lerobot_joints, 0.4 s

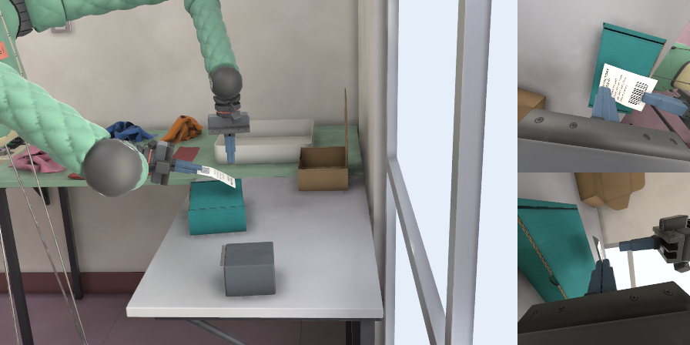R joints 62 26 -110 122 -23 -97 14, 620 45 147, 96 8 -26, 26 2 97, 0. L joints 100 27 -123 106 91 -61 -9, 715 52 175, 0 0 -100, -100 -8 0, 0. Torso joints 801. Base. Camera 861 -1735 736, -4 95 -32, 100 2 -5
{"right_j1.pos": 62.2, "right_j2.pos": 26.1, "right_j3.pos": -110.0, "right_j4.pos": 122.3, "right_j5.pos": -22.9, "right_j6.pos": -96.6, "right_j7.pos": 13.7, "right_grip.pos": 0, "left_j1.pos": 99.9, "left_j2.pos": 27.3, "left_j3.pos": -123.0, "left_j4.pos": 105.9, "left_j5.pos": 90.8, "left_j6.pos": -60.6, "left_j7.pos": -9.3, "left_grip.pos": 0, "t1.pos": 800.8, "forward.pos": 0.0, "left.pos": 0.0, "turn_left.pos": 0.0}

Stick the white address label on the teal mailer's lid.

{"right_j1.pos": 59.5, "right_j2.pos": 25.4, "right_j3.pos": -112.7, "right_j4.pos": 118.6, "right_j5.pos": -26.2, "right_j6.pos": -95.0, "right_j7.pos": 16.5, "right_grip.pos": 0, "left_j1.pos": 95.3, "left_j2.pos": 26.1, "left_j3.pos": -125.0, "left_j4.pos": 103.8, "left_j5.pos": 86.4, "left_j6.pos": -57.4, "left_j7.pos": -7.8, "left_grip.pos": 1, "t1.pos": 800.7, "forward.pos": 0.0, "left.pos": 0.0, "turn_left.pos": 0.0}
